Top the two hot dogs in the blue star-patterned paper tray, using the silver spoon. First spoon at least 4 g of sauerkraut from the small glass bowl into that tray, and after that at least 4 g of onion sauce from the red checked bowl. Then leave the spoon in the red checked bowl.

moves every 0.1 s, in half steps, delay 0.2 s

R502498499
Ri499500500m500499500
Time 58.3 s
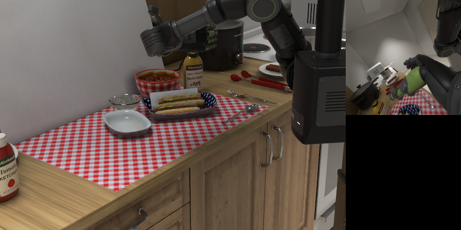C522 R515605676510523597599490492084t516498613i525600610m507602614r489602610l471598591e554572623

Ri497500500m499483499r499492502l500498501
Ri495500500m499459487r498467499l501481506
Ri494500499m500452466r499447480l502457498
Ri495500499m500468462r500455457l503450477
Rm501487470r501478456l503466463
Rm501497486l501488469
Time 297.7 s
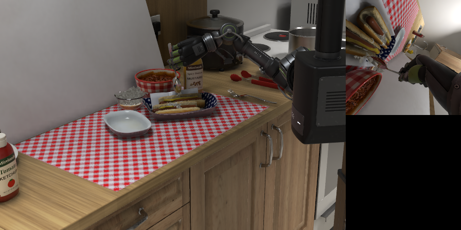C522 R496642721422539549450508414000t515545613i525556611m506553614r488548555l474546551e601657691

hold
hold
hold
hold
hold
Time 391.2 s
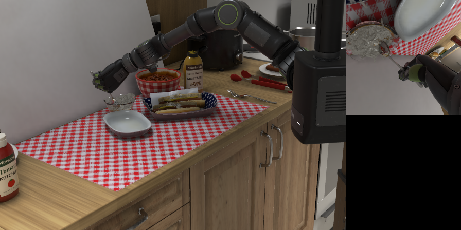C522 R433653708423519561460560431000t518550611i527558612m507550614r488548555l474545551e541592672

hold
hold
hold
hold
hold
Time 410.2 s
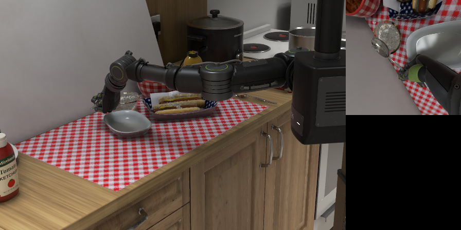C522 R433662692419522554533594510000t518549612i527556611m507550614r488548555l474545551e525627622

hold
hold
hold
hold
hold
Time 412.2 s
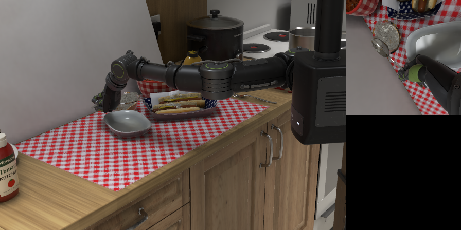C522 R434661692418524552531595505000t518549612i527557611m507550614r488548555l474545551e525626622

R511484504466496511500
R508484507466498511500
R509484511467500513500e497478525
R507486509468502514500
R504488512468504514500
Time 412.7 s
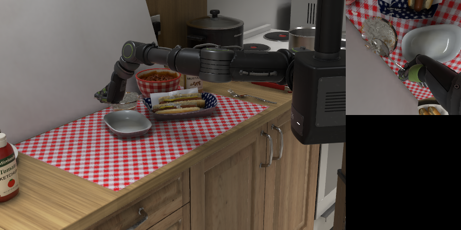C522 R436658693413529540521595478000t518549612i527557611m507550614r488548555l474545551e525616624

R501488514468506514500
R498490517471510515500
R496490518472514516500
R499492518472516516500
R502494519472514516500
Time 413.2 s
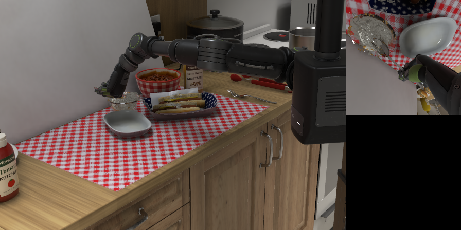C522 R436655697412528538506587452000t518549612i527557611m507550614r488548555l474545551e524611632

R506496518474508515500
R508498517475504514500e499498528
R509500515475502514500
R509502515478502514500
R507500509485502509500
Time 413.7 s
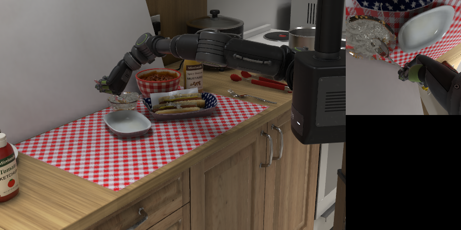C522 R437655701412525540491573432000t518549612i527556611m507550614r488548555l474545551e524608639

hold
Rt501518491m498493497
hold
hold
hold
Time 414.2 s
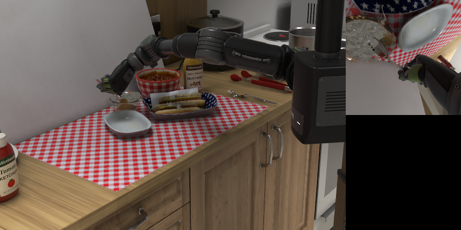C522 R437655703411524538486566426000t518549612i527556611m507551615r488548555l474545551e524608643

Ri497492497m498492495
hold
Rt501519491m498493496
Rm498495498
hold
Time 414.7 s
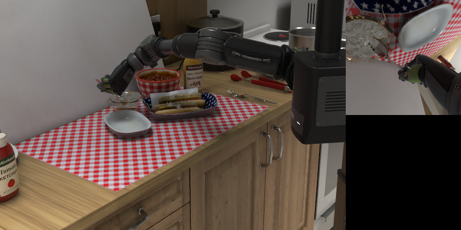C522 R437655703411524538486566426000t518549612i527555611m507550613r488548555l474545551e524608643

hold
Rm499491495
hold
hold
Rm498493497
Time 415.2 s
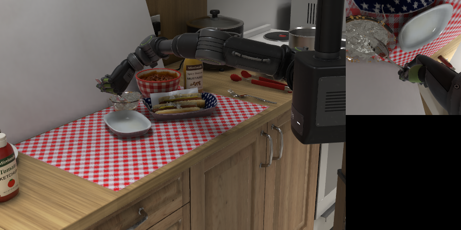C522 R437655703411524538486566426000t517549612i527555611m507551614r488548555l474545551e524608643

hold
hold
Rm499490494
R502498496
hold
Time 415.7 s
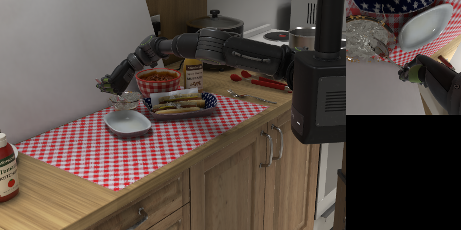C522 R437655703411524538486566426000t516549611i527555611m505551614r488548555l474545551e524608643

Rm499493496
R502498499
hold
Rm500490495
hold
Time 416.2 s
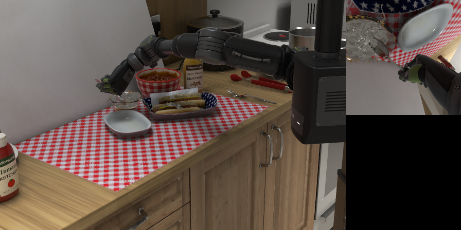C522 R437655703411524538486566426000t516549611i527555611m504550613r488548555l474545551e524608643

R503498498
Rt503518491m499492496
hold
hold
Rm499491495
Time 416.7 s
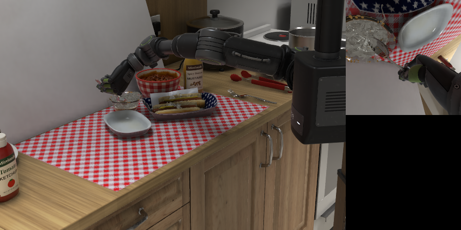C522 R437655703411524538486566426000t517549611i527555611m506551614r488548555l474545551e524608643

hold
hold
Ri497492497m498493497
hold
hold
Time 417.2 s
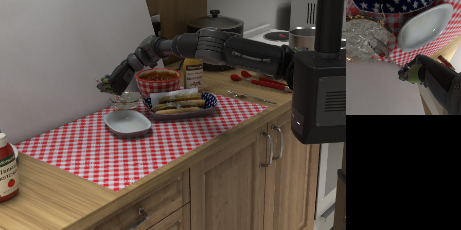C522 R437655703411524538486566426000t518549611i527555611m507550614r488548555l474545551e524608643

Rm499491495
hold
hold
hold
hold
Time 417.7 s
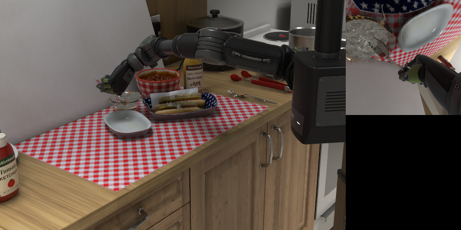C522 R437655703411524538486566426000t517549611i527555611m506550614r488548555l474545551e524608643

hold
hold
hold
hold
hold
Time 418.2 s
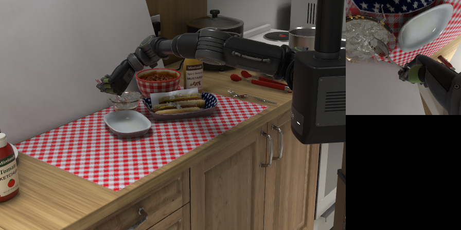C522 R437655703411524538486566426000t517549611i527555611m506550614r488548555l474545551e524608643

hold
hold
hold
hold
hold
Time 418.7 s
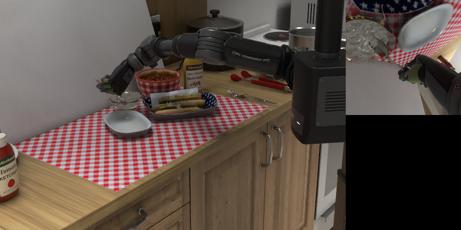C522 R437655703411524538486566426000t517549611i527555611m506550614r488548555l474545551e524608643

hold
hold
hold
hold
hold
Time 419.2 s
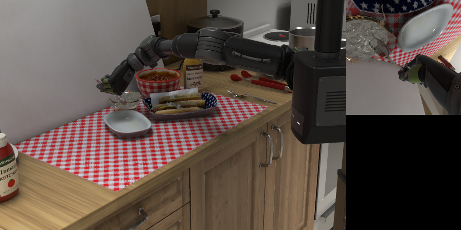C522 R437655703411524538486566426000t517549611i527555611m506550614r488548555l474545551e524608643

hold
hold
hold
hold
hold
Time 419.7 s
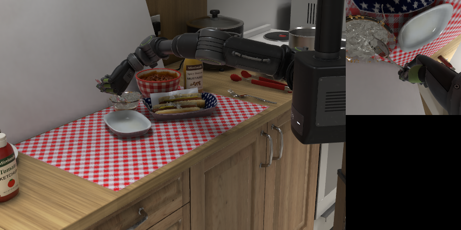C522 R437655703411524538486566426000t517549611i527555611m506550614r488548555l474545551e524608643

hold
hold
hold
hold
hold
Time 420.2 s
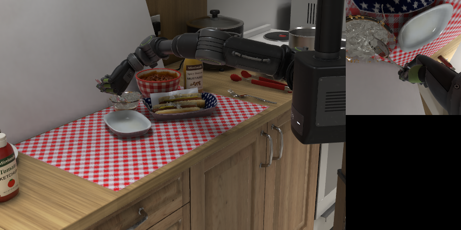C522 R437655703411524538486566426000t517549611i527555611m506550614r488548555l474545551e524608643

hold
hold
hold
hold
hold
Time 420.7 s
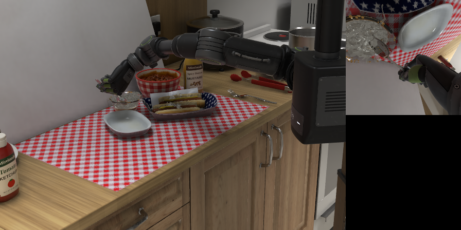C522 R437655703411524538486566426000t517549611i527555611m506550614r488548555l474545551e524608643

hold
hold
hold
hold
hold
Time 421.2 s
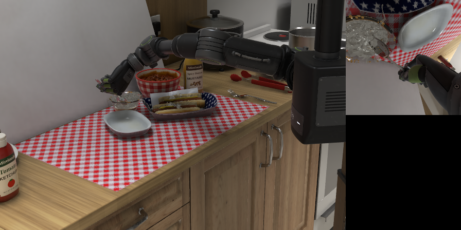C522 R437655703411524538486566426000t517549611i527555611m506550614r488548555l474545551e524608643

hold
hold
hold
hold
hold
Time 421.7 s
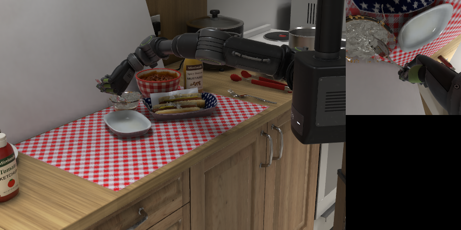C522 R437655703411524538486566426000t517549611i527555611m506551614r488548555l474545551e524608643

hold
hold
hold
hold
hold
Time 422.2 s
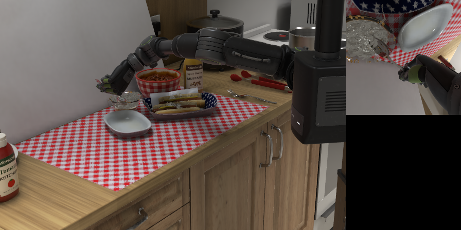C522 R437655703411524538486566426000t517549611i527555611m506551614r488548555l474545551e524608643

hold
hold
hold
hold
hold
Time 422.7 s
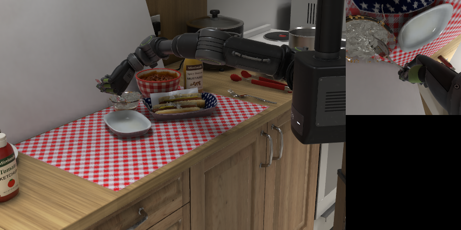C522 R437655703411524538486566426000t517549611i527555611m506551614r488548555l474545551e524608643

hold
hold
hold
hold
hold
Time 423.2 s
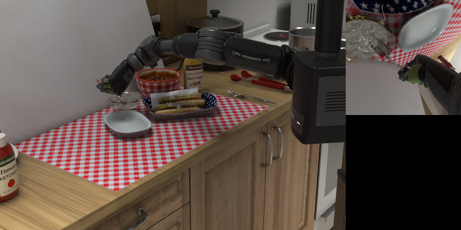C522 R437655703411524538486566426000t517549611i527555611m506551614r488548555l474545551e524608643

Re507478512
Re514460525
Re519454531
Re519460534
Re521462537
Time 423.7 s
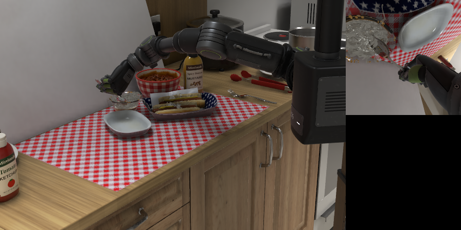C522 R437655703411524538486566426000t517549611i527555611m506551614r488548555l474545551e526604645

Re521468534
R504494495506498498500
R504492492512494496500
R501490489514494495500
R501490489512494496500
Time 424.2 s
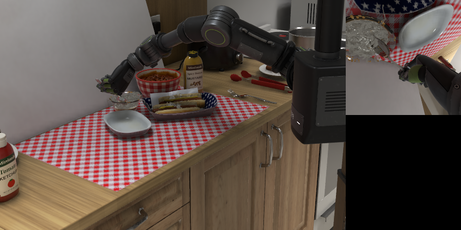C522 R438655703410524538487568428000t517549611i527555611m506550614r488548555l474545551e530595652

R502488486517492492500
R502488483520490490500
R500486480521490488500
R501484479521492488500
R504478482523492490500
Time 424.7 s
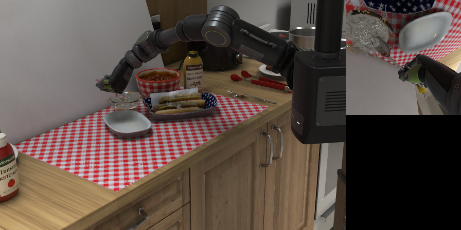C522 R437653700409524535497579438000t517549611i527556611m506550614r488548555l474545551e530594647

R508472481521492491500
R512468480518492491500
R520470480518494491500
R537480479519496492500
R552490480518498494500
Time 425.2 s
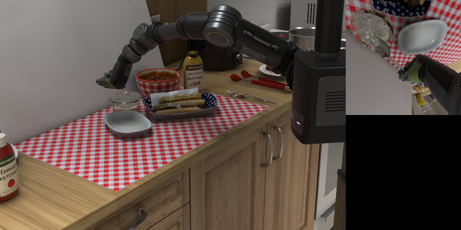C522 R439647695409526533509588453000t517549611i527556611m506550614r488548555l474545551e531592640

R561494481514498495500
R566496487510500497500
R568498493e541456484
R570500499e549446508
R571500501e554444521
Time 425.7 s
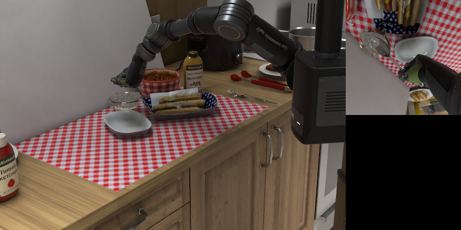C522 R452645691410526535513593465000t517549611i527556611m506550614r488548555l474545551e537585628

R572500502e549454515
R570498502499502498500e542466505
R568500503497502500500e536474500
R568500503497502500500
R569500505496504501500
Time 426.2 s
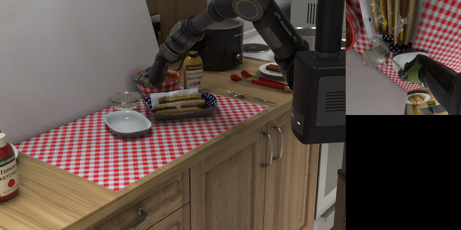C522 R470646692410526535513593465000t517549611i527556611m506550614r488548555l474545551e550573630

R571500506494504499500
R565500508491504502500e523488500
R545496513482504506500e515492516
R525488516473504511500e508492537
R513482520467504513500e501494544
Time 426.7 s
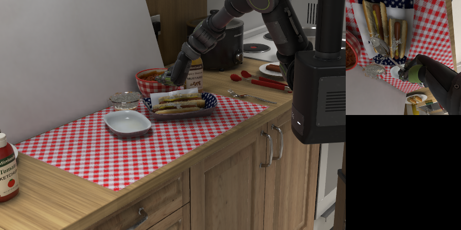C522 R487646694411526536510591459000t517549611i527556611m506550614r488548555l474545551e558568630

R510478523465504514500e492500542
R508478524464504515500e486506541
R510480525464504515500e486508544
R511480527465504517500e486510547
R512482529467504516500e486510547
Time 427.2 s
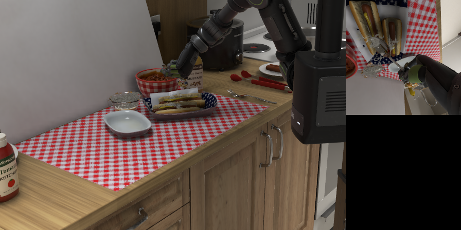C522 R490642700409526531498575433000t517549611i527556611m506550614r488548555l474545551e558567640

R512484531467504516500e485514549
R513486533465504517500e489516554
R514490535467506516500e498516560
R514492535467506516500e500518558
R516492533465506517500e497522558
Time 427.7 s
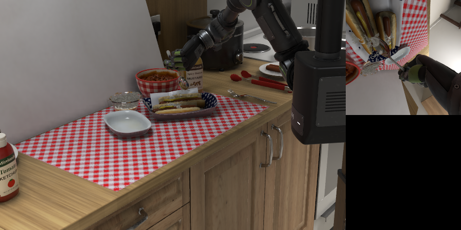C522 R493638708406522527486549414000t517549611i527556611m506550614r488548555l474545551e555570652

R517496535465506517500e504524560
R517500535468506517500e515522565
R516502533471504515500e519522561
R510500520482502509500
hold
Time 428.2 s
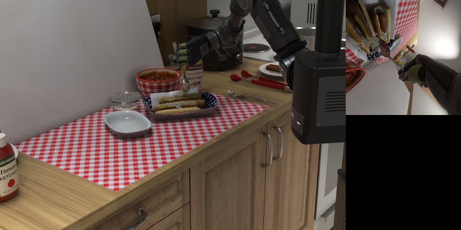C522 R497637717405516526477519405000t517549611i527556611m506550614r488548555l474545551e556575667

hold
hold
hold
hold
R499498498
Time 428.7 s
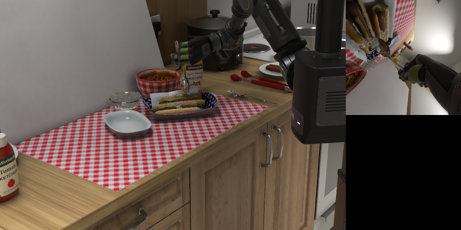C522 R498637719405515526476513404000t517549611i527556611m506550614r488548555l474545551e558577672

hold
hold
hold
hold
hold
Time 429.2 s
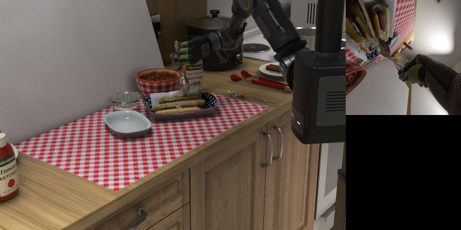C522 R498637719405515526476513404000t517549611i527556611m506550614r488548555l474545551e558577672

hold
hold
hold
hold
hold
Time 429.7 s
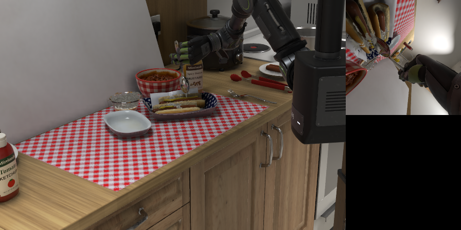C522 R498637719405515526476513404000t517549611i527556611m506550614r488548555l474545551e558577672

hold
hold
hold
hold
hold
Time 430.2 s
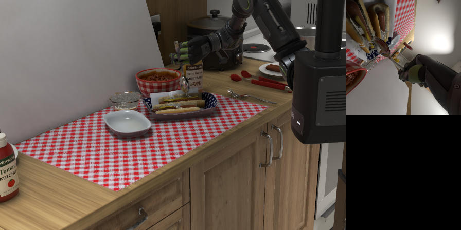C522 R498637719405515526476513404000t517549611i527556611m506550614r488548555l474545551e558577672

hold
hold
hold
hold
hold
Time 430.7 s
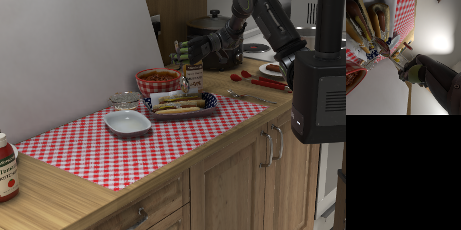C522 R498637719405515526476513404000t517549611i527556611m506550614r488548555l474545551e558577672

hold
hold
Rt503518492i497490496
hold
hold
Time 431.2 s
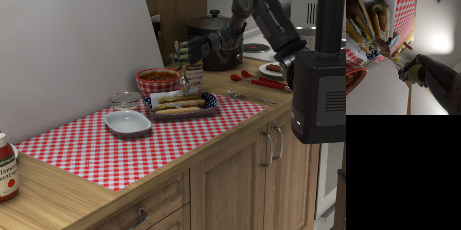C522 R498637719405515526476513404000t517549611i527556611m506550614r488548555l474545551e558577672

hold
hold
hold
hold
hold
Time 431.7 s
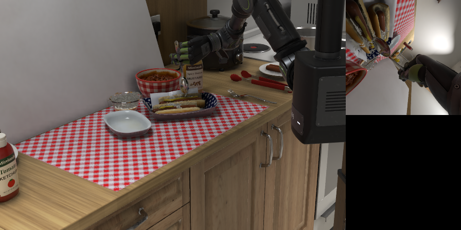C522 R498637719405515526476513404000t517550611i527556611m506550614r488548555l474545551e558577672

hold
R506500511488504504500
R510502525476506508500
R513506533471508512500
R514508532473508511500
